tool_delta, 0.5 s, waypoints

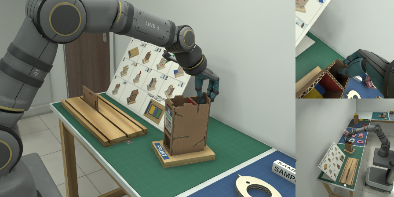R 174 324 783, 1 100 3, 92 -2 40, 0, tips 14 32 105, 18 45 105, 4 44 105. Base. Camera 473, 1 38 92, 100 -3 0

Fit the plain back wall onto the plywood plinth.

R499499510501500500500t500510496i499494497m500496498 B500500500
